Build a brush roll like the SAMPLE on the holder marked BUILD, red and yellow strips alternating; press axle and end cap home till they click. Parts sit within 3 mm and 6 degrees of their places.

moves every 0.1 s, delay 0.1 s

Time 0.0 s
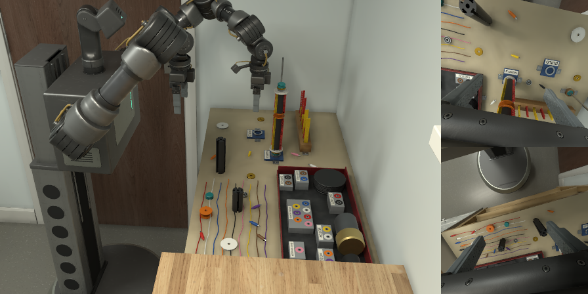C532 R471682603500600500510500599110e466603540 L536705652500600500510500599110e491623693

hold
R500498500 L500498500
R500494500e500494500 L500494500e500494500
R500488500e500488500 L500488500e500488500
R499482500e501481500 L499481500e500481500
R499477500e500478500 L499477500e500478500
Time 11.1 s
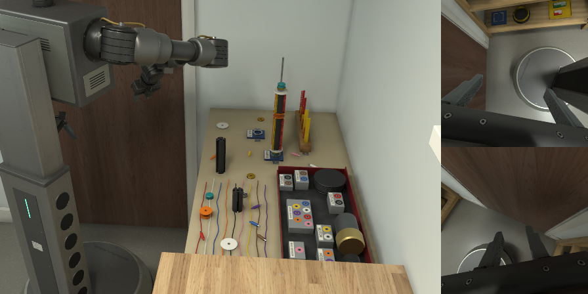C532 R415731713465581548581500559040e495656655 L354755647544589513477525406110e259705629

L501500500 B500500530
R501500499 B500500523
L501500500500501500500 B500500514
R502500499 B500500506
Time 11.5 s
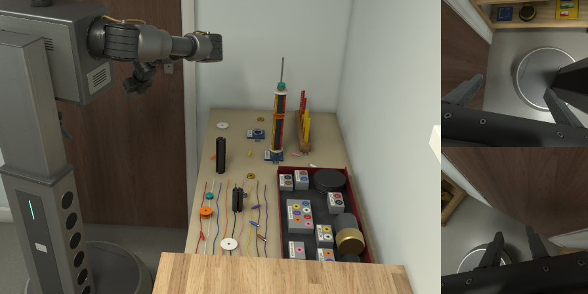C532 R407731716462581545577500564040e492656663 L351755646543589516483525405110e258705622

B502500497
B507500486
B513500474
B518500462
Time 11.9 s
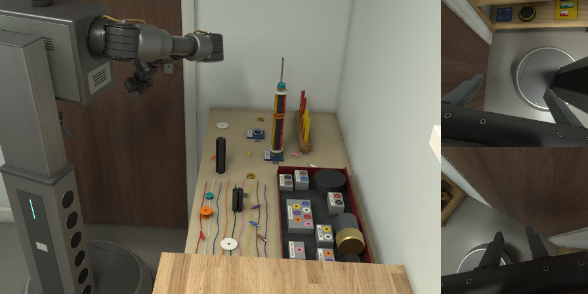C532 R412731716463580547579500562040e495656662 L353755649544589515480526405110e259705628

R502501502 B523499452
B528499442
B533498435
R501500500 B535498429
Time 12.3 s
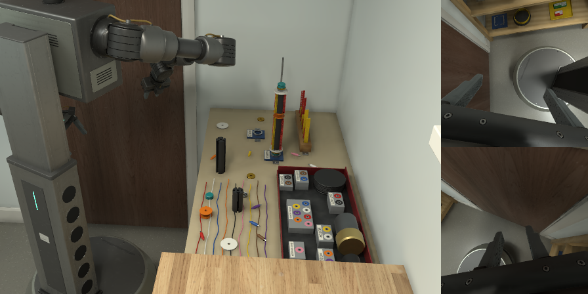C532 R435731718472580552588500548040e507656650 L366755660545589507464525410110e270705655

B537498425
R501500499 B539497422
B539497420
B539497422
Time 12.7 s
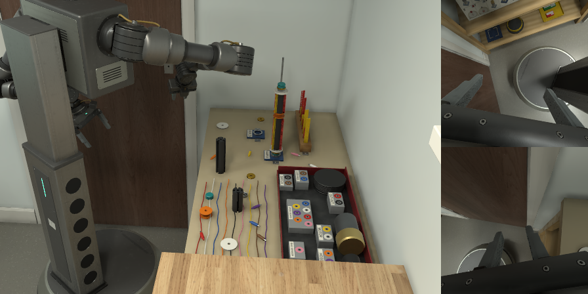C532 R463731714483581557596500529040e518656636 L383755672546589498447525419110e285705682

B537497426
B535498430
B532498436
B529498442
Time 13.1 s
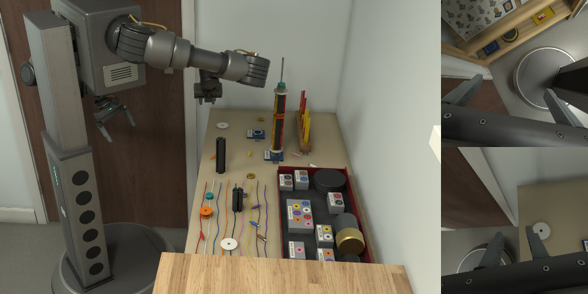C532 R494731702497580559600500505040e530656609 L407755680544589487429525434110e318705717

B524498451
R499499500 B519499463
B514499474
R498499501 B508499485
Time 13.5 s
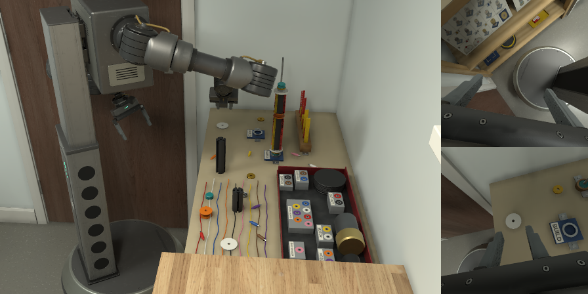C532 R509731693504580559600500493040e533656597 L419755682542589482421525443110e335705729

R498499501
hold
hold
R500500500
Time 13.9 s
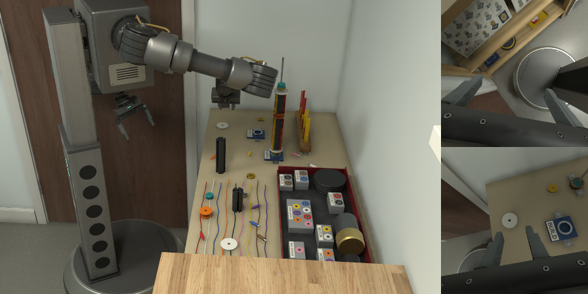C532 R509731693504580559600500492040e533656597 L420755682542589481421525444110e337705730

hold
hold
hold
hold
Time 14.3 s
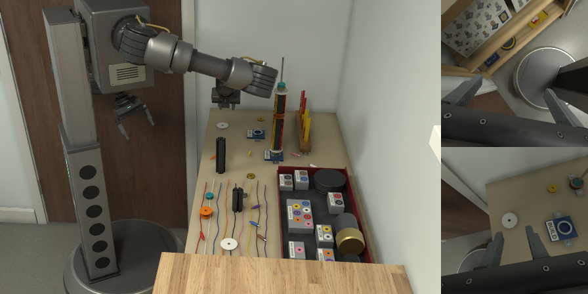C532 R509731693504580559600500492040e533656596 L420755682542589481421525444110e337705730

R522501511503511498500 B500500500
R544503522507523496500
R557505528509529496500
R557505527509529495500
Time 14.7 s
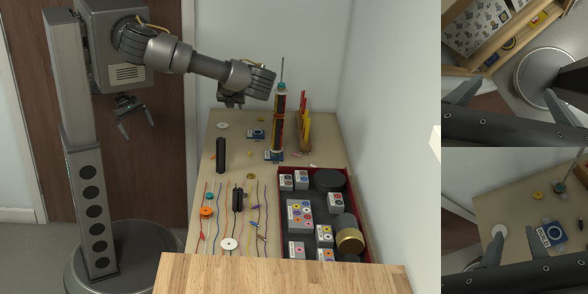C532 R523732699522576562595498469040e531661599 L420755682542589481421525444110e337705730

R558504527509530495500
R557503526509530495500e490515529
R556503525509530495500
R553504524508528495500
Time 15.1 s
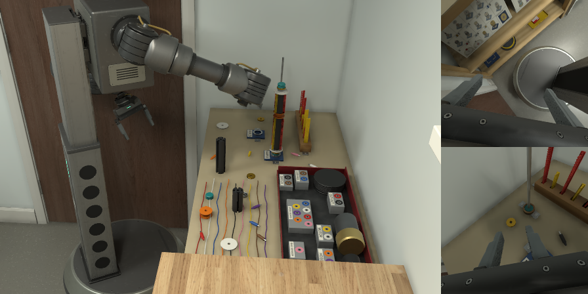C532 R545734710550567555575499434040e527667609 L420755682542589481421525444110e337705730

R540505520506520496500
R526505514503510497500
R516505509
R511504506
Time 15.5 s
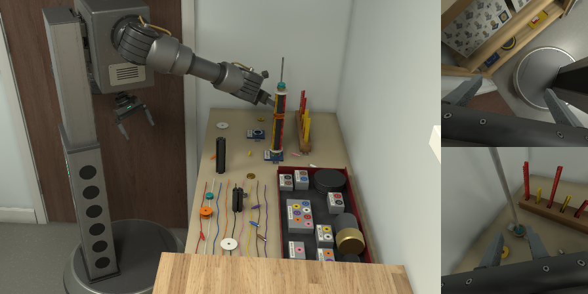C532 R558736716562562548561500421040e523670619 L420755682542589481421525444110e337705730

R506502505501501500500
R504501503
hold
hold
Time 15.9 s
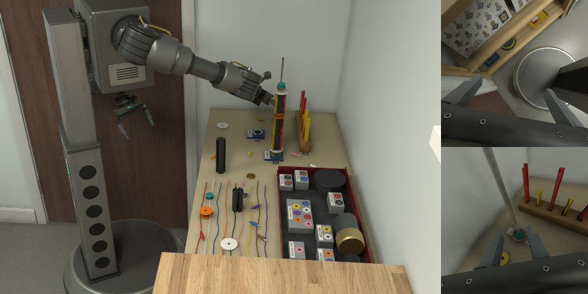C532 R560737718563561548561500420040e522671621 L420755682542589481421525444110e337705730

hold
R508502505
R515503510
R519504514
R518504513
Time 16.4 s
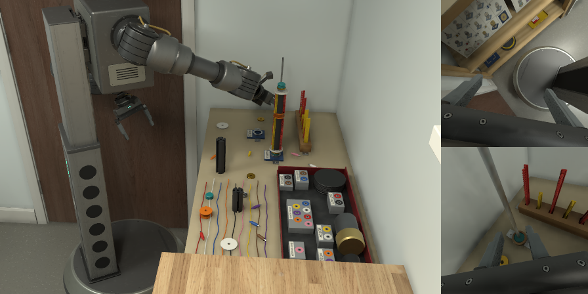C532 R563738720563561548561500421040e521670625 L420755682542589481421525444110e337705730

R514503510
R508501505
R503500501
hold
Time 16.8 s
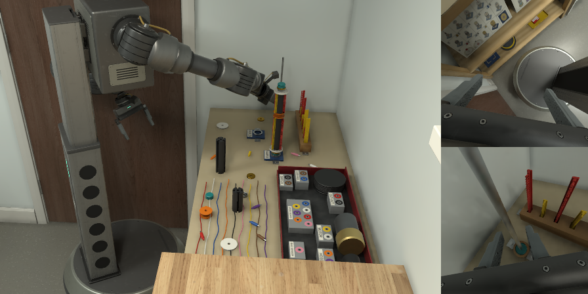C532 R568739724563561548561500420040e519670630 L420755682542589481421525444110e337705730

R500500501
R500500501500500500460
hold
hold
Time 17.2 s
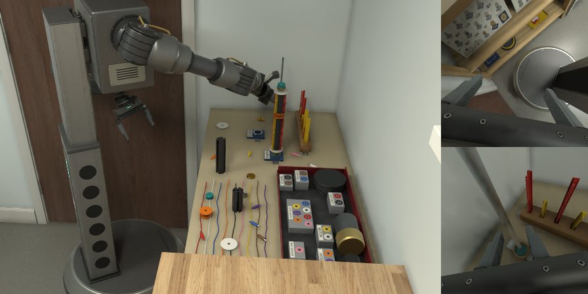C532 R568739724563561548561500421029e519670630 L420755682542589481421525444110e337705730

hold
hold
hold
R500491500
